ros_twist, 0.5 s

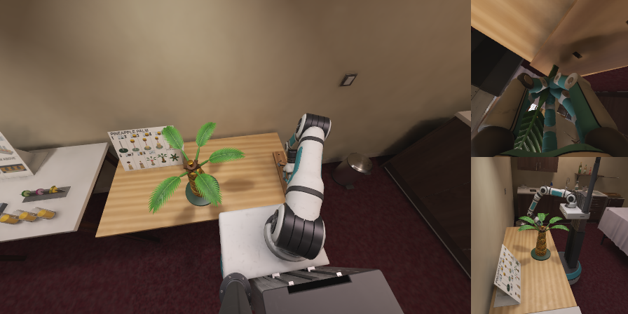R 378 -250 832, -70 3 -71, -26 -94 22, 6, tips 0 -11 145, 10 -4 144, 4 7 146, -7 12 147, -17 -6 146. Base. Camera 13 175 1788, 55 -8 -83, -14 -99 0

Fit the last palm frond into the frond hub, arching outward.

twist: {linear: {x: 0.021, y: 0.001, z: 0.112}, angular: {x: 0.07, y: -0.03, z: 0.12}}
gripper: {position: 0.003}
thumb: {thumb_x: 0.000, thumb_y: 0.000, thumb_z: 0.000}
index: {index_x: 0.003, index_y: 0.000, index_z: 0.003}
middle: {middle_x: 0.000, middle_y: 0.000, middle_z: 0.000}
ring: {ring_x: -0.003, ring_y: -0.003, ring_z: 0.001}
little: {little_x: -0.002, little_y: 0.004, little_z: -0.002}
cmd_vel: {linear: {x: 0.000, y: 0.000}, angular: {z: 0.000}}
